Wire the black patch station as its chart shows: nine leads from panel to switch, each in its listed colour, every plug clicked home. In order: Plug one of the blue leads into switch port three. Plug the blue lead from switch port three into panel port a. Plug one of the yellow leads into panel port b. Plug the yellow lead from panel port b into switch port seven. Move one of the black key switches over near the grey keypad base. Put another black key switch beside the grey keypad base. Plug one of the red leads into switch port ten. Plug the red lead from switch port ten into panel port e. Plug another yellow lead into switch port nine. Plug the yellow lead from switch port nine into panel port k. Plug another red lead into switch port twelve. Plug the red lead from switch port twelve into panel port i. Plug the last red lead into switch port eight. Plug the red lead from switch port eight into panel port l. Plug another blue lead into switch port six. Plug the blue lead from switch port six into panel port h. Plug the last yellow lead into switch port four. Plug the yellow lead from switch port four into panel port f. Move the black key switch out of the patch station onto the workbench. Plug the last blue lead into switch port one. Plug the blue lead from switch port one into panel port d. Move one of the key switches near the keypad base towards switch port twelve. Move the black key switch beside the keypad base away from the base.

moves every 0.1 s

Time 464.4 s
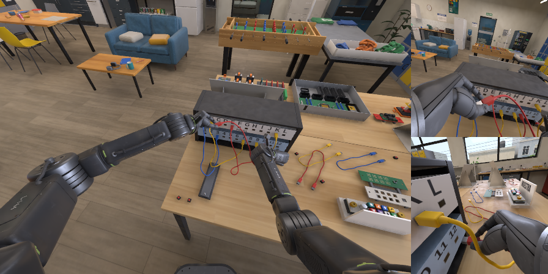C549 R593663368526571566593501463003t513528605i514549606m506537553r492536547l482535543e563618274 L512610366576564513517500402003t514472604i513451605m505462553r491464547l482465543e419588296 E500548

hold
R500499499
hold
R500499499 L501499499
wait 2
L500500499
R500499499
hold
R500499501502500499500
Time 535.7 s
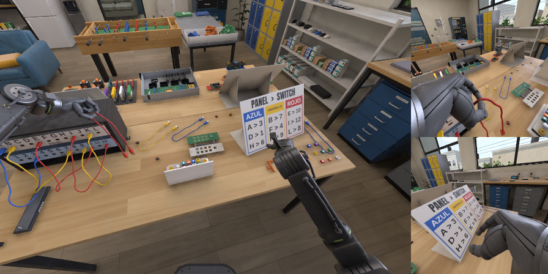C549 R568622350470571564591500542012t513522604i513556605m506536562r492534555l482533550e592619249 L400602369559581498497499400000t515470590i516456592m506462553r491464547l482465543e385565273 E500548

hold
hold
hold
hold
hold
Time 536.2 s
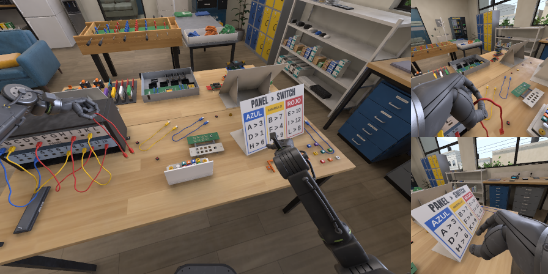C549 R568622350470571564591500542012t513522604i513556605m506536562r492534555l482533550e592619249 L400602369559581498497499400000t515470590i516456592m506462553r491464547l482465543e385565273 E500548

hold
hold
hold
L504507502
L507516506501500500500
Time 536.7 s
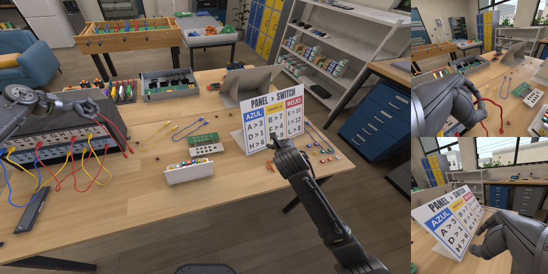C549 R568622350470571564591500542012t513522604i513556605m506536562r492534555l482533550e592619249 L401604370559581498497500400000t515470590i516456592m506462553r491464547l482465543e385566274 E500548

L510525509
L511530508501500501500
L512532499
L511531488500500502500
L510527476
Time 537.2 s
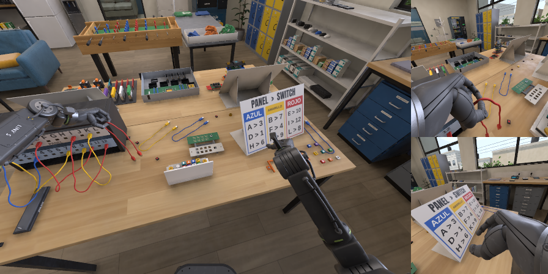C549 R568622350470571564591500542012t513522604i513556605m506536562r492534555l482533550e592619248 L405617370558582498496500400000t515470590i516456592m506462553r491464547l482465543e388571275 E500548

L509522469
L508519464500500501500
L509517463
L508516463500500501500t501492496
L507515463500500501500
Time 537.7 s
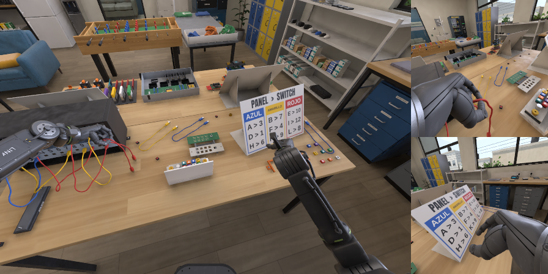C549 R568622350470571564591500542012t513522604i513556605m506536562r492534555l482533550e592619249 L408626355556583499497500400000t515470591i516456592m506462553r491464547l482465543e381570262 E500548

L505515462500501502500
L504514462i501507496
L501513461
L499513461500500501500
L497514462
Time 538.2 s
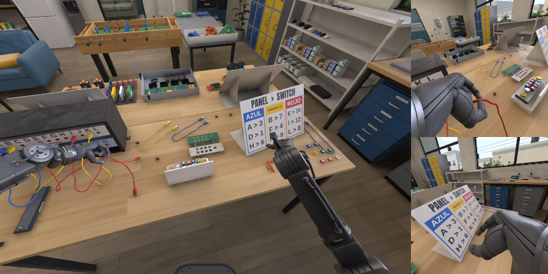C549 R568622350470571564591500542012t513522604i513556605m506536562r492534555l482533550e592619249 L409632339554584499497501400000t515470590i516456591m506462553r491464547l482465543e376565250 E500548

L497516462499500502500
L496517463
L495518464
L494519465500500501500
L494520465
